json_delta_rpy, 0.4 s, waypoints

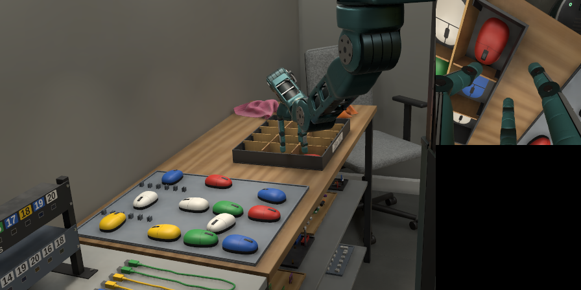R 210 -569 95, -8 -2 -100, 40 92 -5, 73, tips 0 -50 156, 37 21 164, -37 22 164. Base. Camera 291 1182 701, 9 -94 -32, -99 -7 -7

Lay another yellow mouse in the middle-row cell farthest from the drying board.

{"arm": {"position": {"x": 120.0, "y": 106.4, "z": 1.6}, "rotation": {"roll": 3.2, "pitch": -0.1, "yaw": -6.0}, "grip": 0.48, "thumb": {"thumb_x": 0.0, "thumb_y": 4.7, "thumb_z": -3.8}, "index": {"index_x": 0.0, "index_y": -1.7, "index_z": 0.0}, "middle": {"middle_x": 0.1, "middle_y": -0.5, "middle_z": 0.0}}}
